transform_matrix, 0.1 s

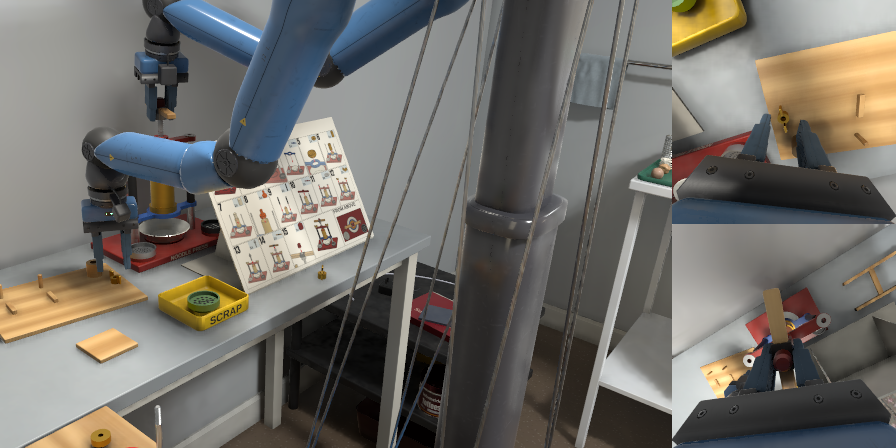R 628 81 295, 19 -7 -98, -34 -94 0, 27. L 536 272 51, 0 0 -100, 50 86 0, 38. Base. Camera -467 909 595, 56 -74 -37, -78 -62 6
right matrix: 0.921 -0.339 0.193 0.628 -0.331 -0.941 -0.072 0.081 0.206 0.002 -0.979 0.295; gripper: 0.027
left matrix: -0.865 0.502 -0.001 0.536 0.502 0.865 -0.002 0.272 0.000 -0.002 -1.000 0.051; gripper: 0.038
base: 0.000 0.000 0.000

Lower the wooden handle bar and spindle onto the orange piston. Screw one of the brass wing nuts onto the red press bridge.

right matrix: 0.921 -0.338 0.194 0.627 -0.331 -0.941 -0.072 0.081 0.207 0.002 -0.978 0.288; gripper: 0.000
left matrix: -0.865 0.502 0.000 0.535 0.502 0.865 -0.001 0.272 0.000 -0.001 -1.000 0.051
